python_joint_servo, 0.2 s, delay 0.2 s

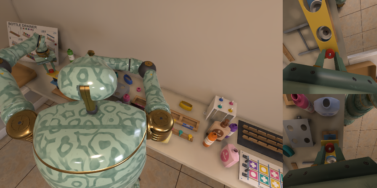R joints 100 1 -87 89 -124 114 160, 414 69 189, 0 0 -100, -95 32 0, 28. L joints 116 42 -120 62 -100 98 -164, 586 385 188, 0 0 -100, -51 86 0, 29. Torso joints 342. Base. Camera -258 -113 902, 67 -9 -74, -5 -100 8
right.servo_j([1.750, 0.017, -1.527, 1.551, -2.165, 1.982, 2.785])
right.gripper.move(0.028)
left.servo_j([2.018, 0.734, -2.097, 1.087, -1.740, 1.717, -2.866])
left.gripper.move(0.029)
torso.move(0.342)
base.move(0.000, 0.000, 0.000)

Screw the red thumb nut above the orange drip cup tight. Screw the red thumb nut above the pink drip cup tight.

right.servo_j([1.744, 0.023, -1.525, 1.559, -2.170, 1.984, 2.810])
right.gripper.move(0.015)
left.servo_j([2.020, 0.734, -2.095, 1.088, -1.738, 1.717, -2.893])
left.gripper.move(0.015)
